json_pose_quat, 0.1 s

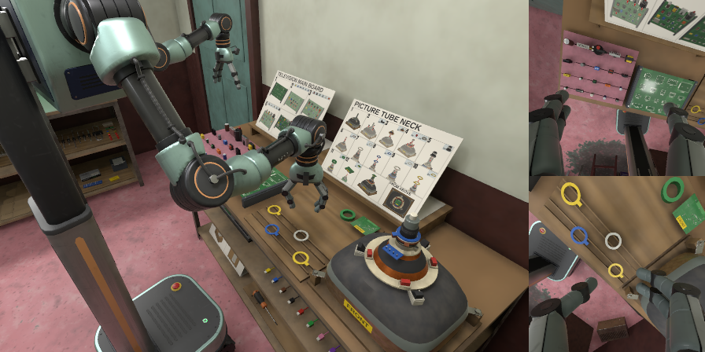R 405 -417 191, 0 0 -100, 62 -78 0, 53, tips 0 -36 145, 12 35 146, -12 35 146. L 656 237 360, 0 0 -100, 0 -100 0, 126, tips 0 75 145, 12 -74 147, -12 -74 147. Base. Camera -139 -849 760, 56 61 -56, 72 -69 -4
{"right": {"position": [0.405, -0.417, 0.191], "rotation": [0.000, -0.944, -0.330, -0.001], "gripper": 0.053, "thumb": [0.000, -0.036, 0.145], "index": [0.012, 0.035, 0.146], "middle": [-0.012, 0.035, 0.146]}, "left": {"position": [0.656, 0.237, 0.360], "rotation": [0.001, -1.000, 0.000, 0.001], "gripper": 0.126, "thumb": [0.000, 0.075, 0.145], "index": [0.012, -0.074, 0.147], "middle": [-0.012, -0.074, 0.147]}, "base": [0.000, 0.000, 0.000]}

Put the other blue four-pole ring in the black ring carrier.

{"right": {"position": [0.400, -0.375, 0.154], "rotation": [0.001, -0.913, -0.408, -0.001], "gripper": 0.054}, "left": {"position": [0.657, 0.237, 0.360]}}
